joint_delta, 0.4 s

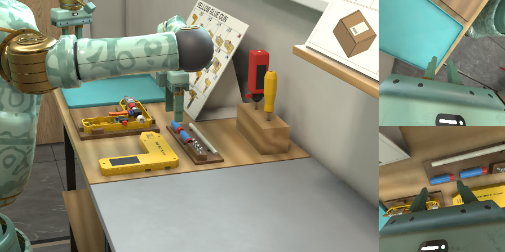R joints 113 34 -100 102 -116 99 -125, 532 -136 60, 0 1 -100, -31 -95 -1, 71. L joints 127 61 -95 124 -115 117 -67, 443 259 158, 0 1 -100, -100 1 0, 25. Torso joints 179. Base. Camera -347 -1388 616, 56 75 -36, 81 -59 2

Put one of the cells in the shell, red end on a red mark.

R482501490502488485510500 B500500500
